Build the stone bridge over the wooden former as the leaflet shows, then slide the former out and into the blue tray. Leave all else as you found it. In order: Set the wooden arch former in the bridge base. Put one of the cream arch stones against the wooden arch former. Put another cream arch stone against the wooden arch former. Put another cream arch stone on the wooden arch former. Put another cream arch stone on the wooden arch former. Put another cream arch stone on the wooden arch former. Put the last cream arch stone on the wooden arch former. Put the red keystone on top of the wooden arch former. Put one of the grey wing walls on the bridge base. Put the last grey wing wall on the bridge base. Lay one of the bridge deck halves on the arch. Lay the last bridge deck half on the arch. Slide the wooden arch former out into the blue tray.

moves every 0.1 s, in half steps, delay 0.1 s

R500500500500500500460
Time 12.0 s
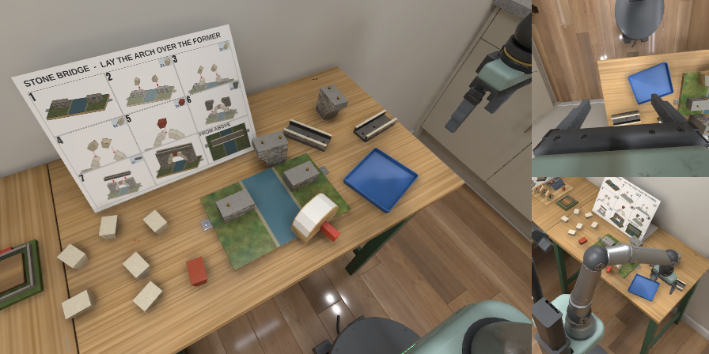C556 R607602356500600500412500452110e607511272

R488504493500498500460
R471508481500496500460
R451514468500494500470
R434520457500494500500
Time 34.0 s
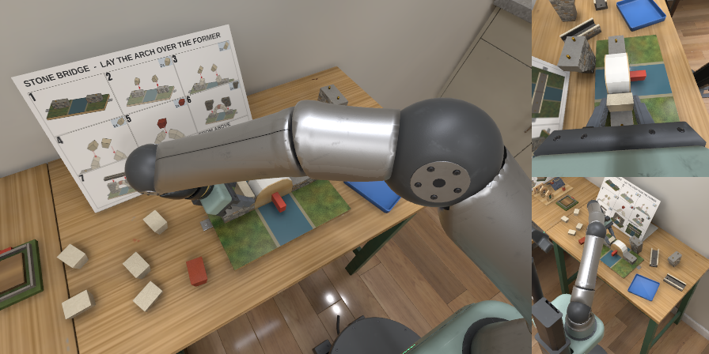C556 R493636330555577531548500413043e540552292

hold
R501502502498500501519
hold
hold
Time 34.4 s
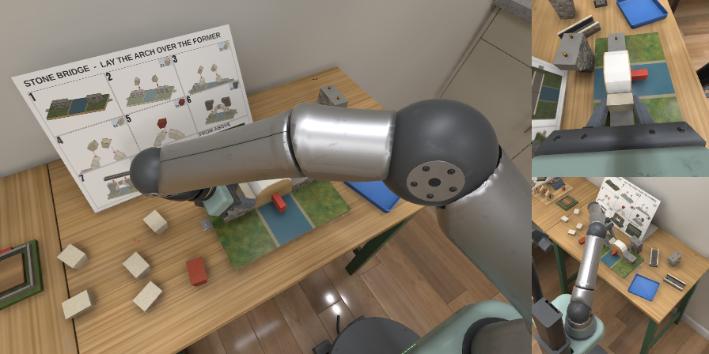C556 R493638330555578530548500413048e540553292

R499500498
R499496498
R493480497
R486462490501502502500
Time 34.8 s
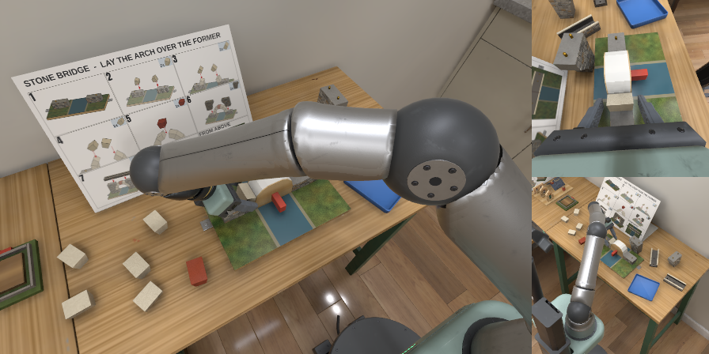C556 R493637330555578530548500413062e540552292

R471458474503514508500
R458462458503528515500
R443478442501536521500
R436494430501540521500
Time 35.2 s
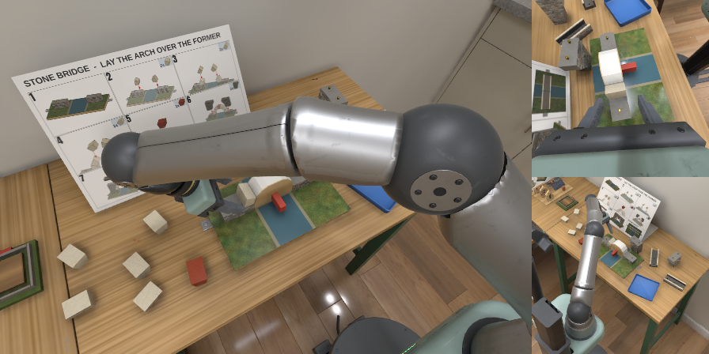C556 R486628323552582524535505406062e539552289

R431508423500542519500
R431516423500544519500
R431518423499544517500
R433520422498544516500
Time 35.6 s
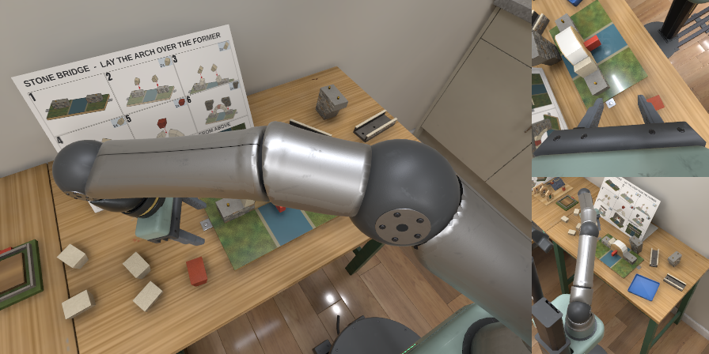C556 R471630306545589508502508400062e532558285

R434524424497546514500
R435524425496546512500
R437526429498544511500
R443526434497544509500
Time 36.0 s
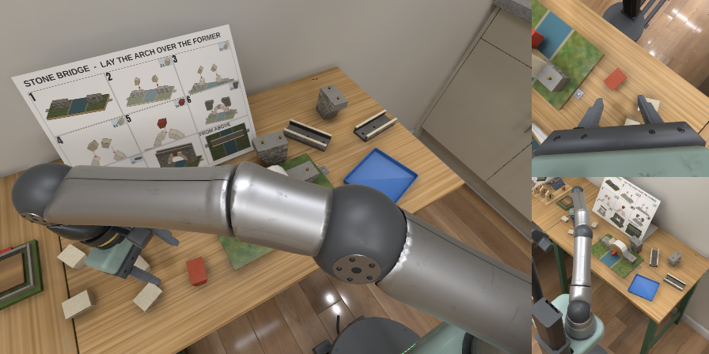C556 R456635289536593492467505406062e524570279

R459528448494538506500
R474528467494530506500
R487516484498516504500
R498504497498504501500
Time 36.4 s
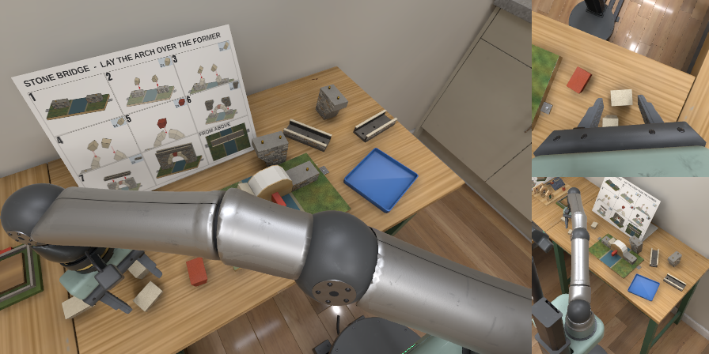C556 R448641280528594481444500417062e520578276

hold
R500500500
R500504500
R502518499
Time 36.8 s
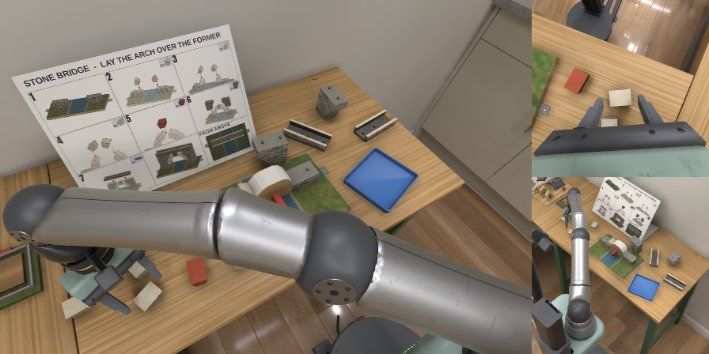C556 R448641279528594481443500418062e520578276

R503530498
R505532497
R504528500
R503518501
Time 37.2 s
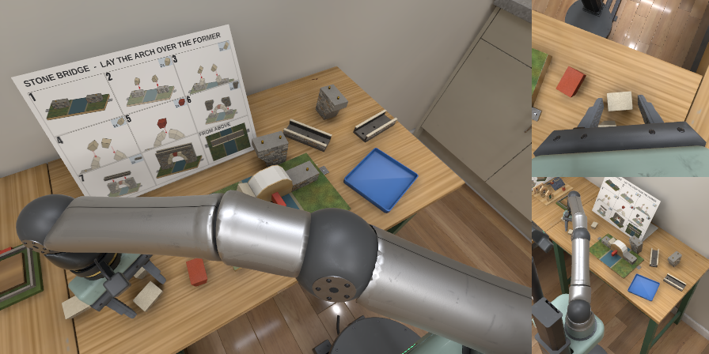C556 R449647279528594481444500417062e521578277

R502512499
R502506499
hold
hold
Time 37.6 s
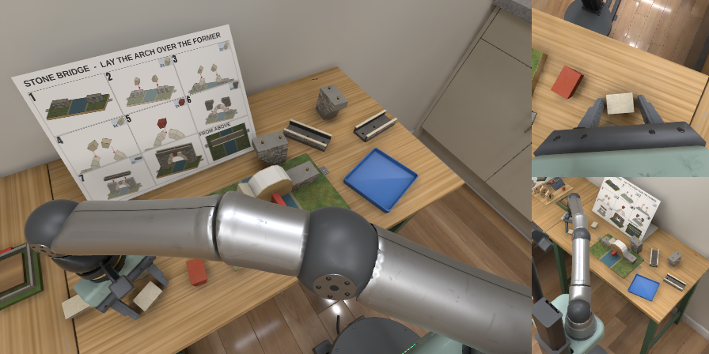C556 R449649279528594481444500417062e521578277

R498500501500502500460
R498500501500502500460
R500500500500500500460
hold
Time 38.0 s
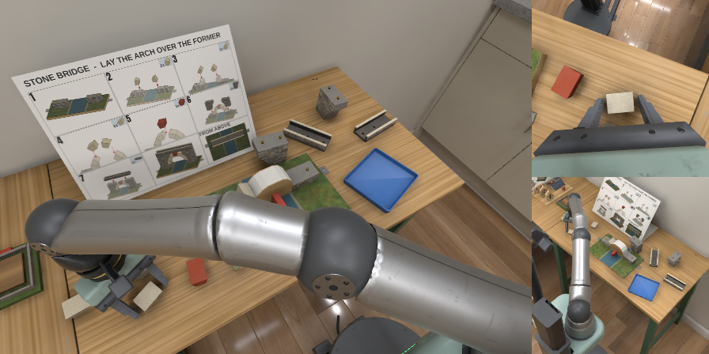C556 R449649279528594480443500418062e521578277

hold
R500500500500500500460
R500500500500500500490
R500500500500500500490
R500496500500500500490
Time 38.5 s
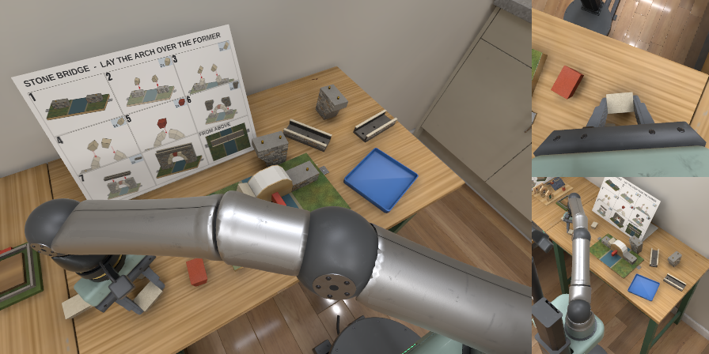C556 R449649279528594480443500418043e521578277

R500480500499498503500
R504460502495494508500e518462517
R513444513492488517500e540426536
R526438526489484524500
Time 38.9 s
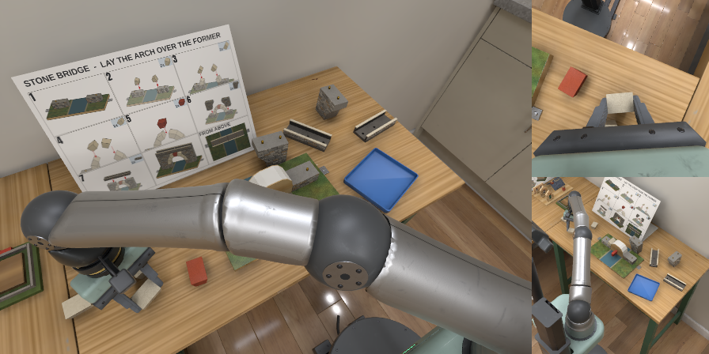C556 R450644279525595479446496416043e523574279

R540440536489482526500
R548452545490482528500
R554464551490482528500
R558470553490482528500
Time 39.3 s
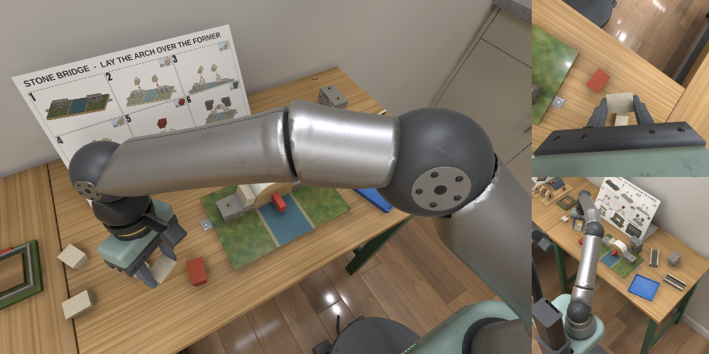C556 R459632288508596474461479411043e538553290

R559476555492482529500
R560480556493482530500
R562484555495482529500
R562484555495482529500
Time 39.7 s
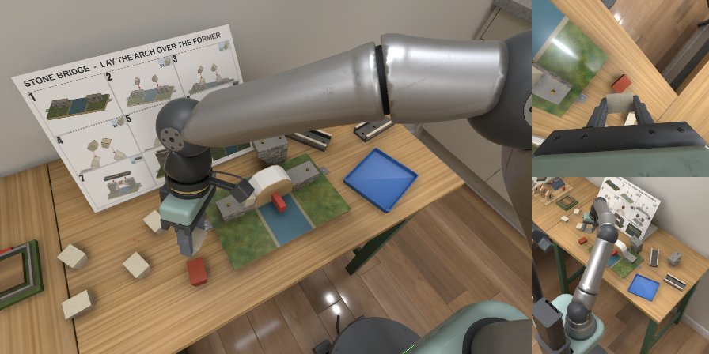C556 R474627302488594468482466408043e563538302

R560484556497482528500
R561484558498482530500
R560484556499484532500
R563484557501484531500e592498536
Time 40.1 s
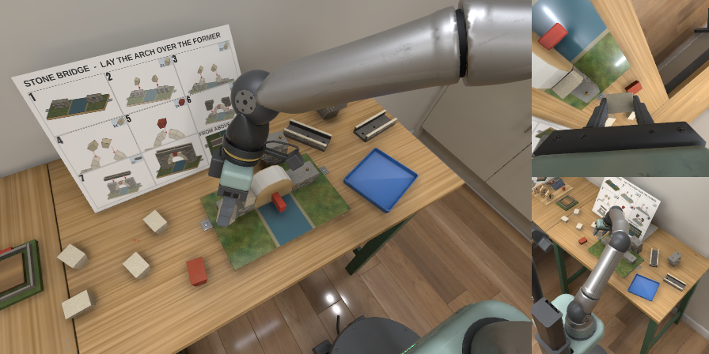C556 R485623312473589464501463407043e577534307

R561484558501484531500
R560484556502484532500
R560486556503484531500
R563488557505486530500
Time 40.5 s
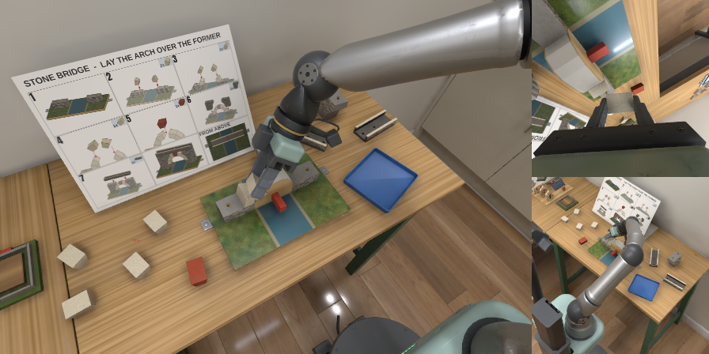C556 R501619327455580461523468408043e603535316

R563496557505486533500
R562504555506486532500
R556518554506488532500
R549532547509488532500
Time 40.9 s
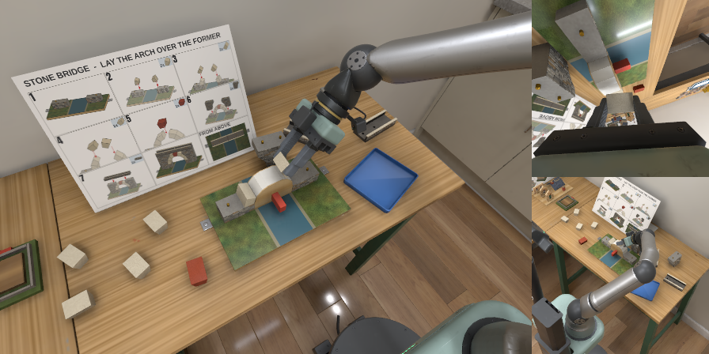C556 R513620338442571459537478410043e617541321

R536546537509490532500
R519552521509492532500
R507548510509494525500
R502536503508496519500
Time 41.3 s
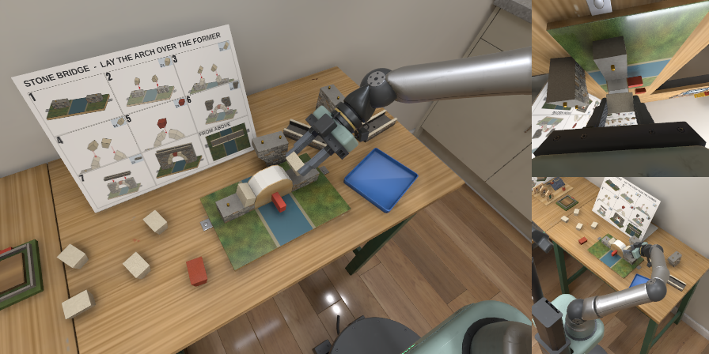C556 R519630344429558459547495412043e633557330

R497520499504498509500
hold
R500500500
R502500499500500500500
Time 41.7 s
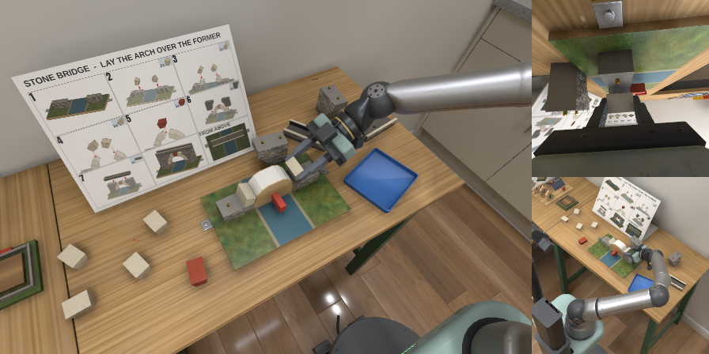C556 R519633344427554459548500412043e637565333

R500502500
R497508499
R497514499
R497516499
